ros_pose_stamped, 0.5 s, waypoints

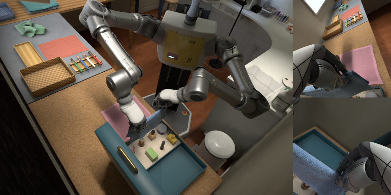R 690 -110 245, -1 0 -100, 54 84 -1, 3, tips 17 44 134, 25 67 134, 7 59 136, -11 47 60. L 538 -10 245, 0 -1 -100, 22 98 -1, 1, tips 19 -51 133, 26 -68 136, 7 -68 134, -11 -46 60. Base. Camera 1165 -20 1016, -64 -9 -76, -26 96 11
right_pose: {position: {x: 0.6902, y: -0.1098, z: 0.2445}, orientation: {x: -0.281, y: -0.960, z: 0.002, w: 0.003}}
right_gripper: {position: 0.0030}
right_thumb: {thumb_x: 0.0175, thumb_y: 0.0440, thumb_z: 0.1340}
right_index: {index_x: 0.0251, index_y: 0.0668, index_z: 0.1343}
right_middle: {middle_x: 0.0073, middle_y: 0.0595, middle_z: 0.1363}
right_ring: {ring_x: -0.0107, ring_y: 0.0468, ring_z: 0.0603}
left_pose: {position: {x: 0.5377, y: -0.0099, z: 0.2447}, orientation: {x: 0.110, y: 0.994, z: -0.003, w: 0.000}}
left_gripper: {position: 0.0011}
left_thumb: {thumb_x: 0.0186, thumb_y: -0.0507, thumb_z: 0.1333}
left_index: {index_x: 0.0260, index_y: -0.0681, index_z: 0.1356}
left_middle: {middle_x: 0.0065, middle_y: -0.0680, middle_z: 0.1341}
left_ring: {ring_x: -0.0113, ring_y: -0.0464, ring_z: 0.0599}
base: {forward: 0.0000, left: 0.0000, turn_left: 0.000}

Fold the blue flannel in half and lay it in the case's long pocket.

right_pose: {position: {x: 0.7552, y: -0.0276, z: 0.2377}, orientation: {x: -0.300, y: -0.954, z: -0.001, w: 0.001}}
right_gripper: {position: 0.0004}
right_thumb: {thumb_x: 0.0184, thumb_y: 0.0549, thumb_z: 0.1301}
right_index: {index_x: 0.0248, index_y: 0.0654, index_z: 0.1340}
right_middle: {middle_x: 0.0061, middle_y: 0.0525, middle_z: 0.1330}
left_pose: {position: {x: 0.6068, y: 0.0780, z: 0.2374}, orientation: {x: 0.130, y: 0.991, z: -0.001, w: 0.001}}
left_gripper: {position: 0.0000}
left_thumb: {thumb_x: 0.0187, thumb_y: -0.0588, thumb_z: 0.1303}
left_index: {index_x: 0.0253, index_y: -0.0628, index_z: 0.1341}
left_middle: {middle_x: 0.0065, middle_y: -0.0654, middle_z: 0.1331}
